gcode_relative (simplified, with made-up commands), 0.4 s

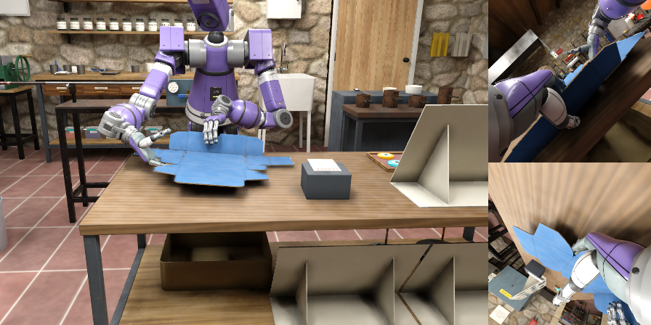R 656 -191 85, 31 93 18, 16 13 -98, 96, tips 15 -12 123, 21 105 124, 4 107 125, -12 107 121. L 438 -49 45, 53 -4 -85, -79 33 -51, 45, tips 15 -17 125, 21 -77 126, 4 -76 125, -13 -77 122. Base. Camera 1902 -138 416, -95 14 -29, 14 99 1

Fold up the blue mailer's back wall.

T1 M100 (index) 0.0 -6.7 2.0
T2 G91 G1 X0.7 Y-1.1 Z1.3 A-0.1 B0.9 C0.2 S45.0
